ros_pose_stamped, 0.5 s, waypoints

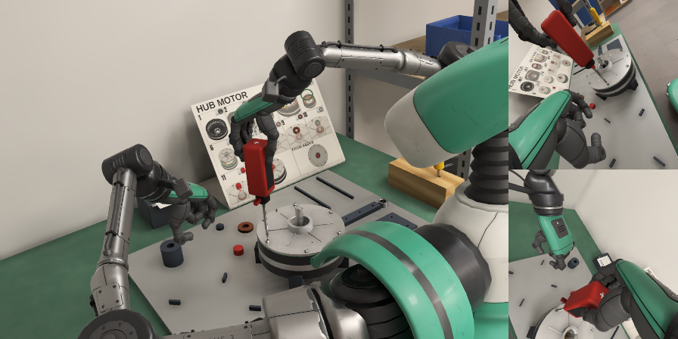R 473 96 315, 2 -3 -100, 87 49 0, 36, tips 15 22 124, 20 72 126, 4 72 125, -13 70 121, -28 83 110. L 485 237 191, -1 0 -100, -31 95 0, 16, tips 17 -25 106, 17 -69 108, 6 -44 74, -10 -40 66, -21 -39 60. Base. Camera -269 554 742, 76 -46 -46, -56 -83 -9
right_pose: {position: {x: 0.4732, y: 0.0957, z: 0.3148}, orientation: {x: 0.504, y: 0.864, z: -0.009, w: 0.017}}
right_gripper: {position: 0.0355}
right_thumb: {thumb_x: 0.0152, thumb_y: 0.0215, thumb_z: 0.1241}
right_index: {index_x: 0.0204, index_y: 0.0721, index_z: 0.1256}
right_middle: {middle_x: 0.0038, middle_y: 0.0720, middle_z: 0.1253}
right_ring: {ring_x: -0.0126, ring_y: 0.0695, ring_z: 0.1211}
right_little: {little_x: -0.0279, little_y: 0.0825, little_z: 0.1097}
left_pose: {position: {x: 0.4848, y: 0.2367, z: 0.1912}, orientation: {x: 0.155, y: -0.988, z: 0.001, w: 0.003}}
left_gripper: {position: 0.0159}
left_thumb: {thumb_x: 0.0172, thumb_y: -0.0252, thumb_z: 0.1064}
left_index: {index_x: 0.0170, index_y: -0.0686, index_z: 0.1077}
left_middle: {middle_x: 0.0060, middle_y: -0.0436, middle_z: 0.0739}
left_ring: {ring_x: -0.0096, ring_y: -0.0404, ring_z: 0.0662}
left_little: {little_x: -0.0211, little_y: -0.0387, little_z: 0.0598}
base: {forward: 0.0000, left: 0.0000, turn_left: 0.000}

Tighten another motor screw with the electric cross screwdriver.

right_pose: {position: {x: 0.4748, y: 0.0935, z: 0.3160}, orientation: {x: 0.504, y: 0.864, z: -0.005, w: 0.011}}
right_gripper: {position: 0.0201}
right_thumb: {thumb_x: 0.0195, thumb_y: 0.0641, thumb_z: 0.1068}
right_index: {index_x: 0.0197, index_y: 0.0482, index_z: 0.1184}
right_middle: {middle_x: 0.0040, middle_y: 0.0586, middle_z: 0.1205}
right_ring: {ring_x: -0.0115, ring_y: 0.0640, ring_z: 0.1196}
right_little: {little_x: -0.0278, little_y: 0.0825, little_z: 0.1097}
left_pose: {position: {x: 0.4847, y: 0.2364, z: 0.1913}, orientation: {x: 0.155, y: -0.988, z: 0.001, w: 0.003}}
left_gripper: {position: 0.0157}
left_thumb: {thumb_x: 0.0172, thumb_y: -0.0249, thumb_z: 0.1065}
left_index: {index_x: 0.0168, index_y: -0.0686, index_z: 0.1077}
left_middle: {middle_x: 0.0060, middle_y: -0.0437, middle_z: 0.0741}
left_ring: {ring_x: -0.0096, ring_y: -0.0405, ring_z: 0.0662}
left_little: {little_x: -0.0209, little_y: -0.0387, little_z: 0.0600}
base: {forward: 0.0000, left: 0.0001, turn_left: 0.000}
